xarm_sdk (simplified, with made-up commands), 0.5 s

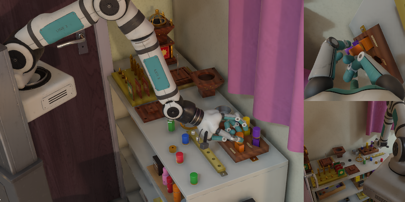R 484 -536 86, 56 -63 -54, 60 76 -26, 31, tips 0 -27 147, -22 7 87, -9 -14 111, -15 22 147, -39 -13 146. Base. Camera -594 -1286 1115, 57 61 -55, 69 -72 -8
arm.set_servo_cartesian([484.4, -535.6, 85.8, -154.2, 53.3, 162.6])
arm.set_gripper_position(165)
arm.move_thumb(0.0, -26.5, 146.7)
arm.move_index(-21.5, 7.3, 87.2)
arm.move_middle(-9.4, -14.1, 111.4)
arm.move_ring(-15.4, 21.5, 146.7)
arm.move_little(-38.7, -13.0, 146.5)
base.move(0.0, 0.0, 0.0)

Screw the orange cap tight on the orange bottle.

arm.set_servo_cartesian([484.9, -535.6, 85.7, -154.0, 53.6, 166.2])
arm.set_gripper_position(157)
arm.move_thumb(0.0, -22.5, 146.7)
arm.move_index(-20.1, 6.6, 93.4)
arm.move_middle(-11.5, -16.4, 104.8)
arm.move_ring(-13.4, 18.5, 146.7)
arm.move_little(-38.6, -13.0, 146.4)
